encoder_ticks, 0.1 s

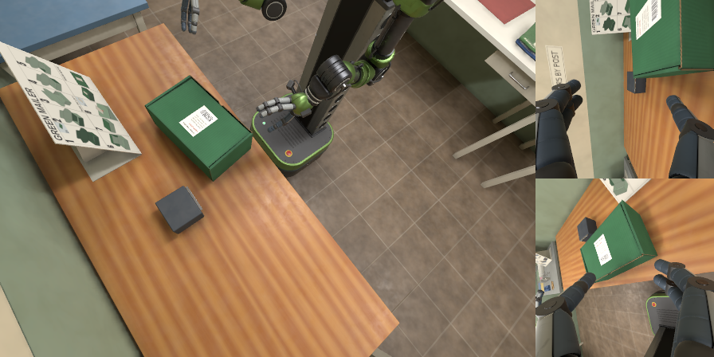R joints 27 2 127 81 -96 109, 505 -215 285, 49 46 -74, -13 -80 -59, 81, tips 0 -50 146, 12 49 147, -12 48 147. L joints 4 -18 143 9 -96 -16, 485 193 251, 91 -23 -34, -33 9 -94, 119, tips 0 69 146, 12 -67 147, -12 -67 147. Torso joints 635. Base. Camera 808 483 934, -28 -19 -94, -79 60 12
2352,2069,3494,2966,959,3284,81,0,-50,146,12,49,147,-12,48,147,2097,1848,3672,2149,952,1871,119,0,69,146,12,-67,147,-12,-67,147,635,0,0,2048

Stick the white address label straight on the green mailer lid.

2378,2062,3513,2979,941,3266,93,0,-57,146,12,56,147,-12,56,147,2097,1848,3672,2149,952,1871,119,0,69,146,12,-67,147,-12,-67,147,635,0,0,2048
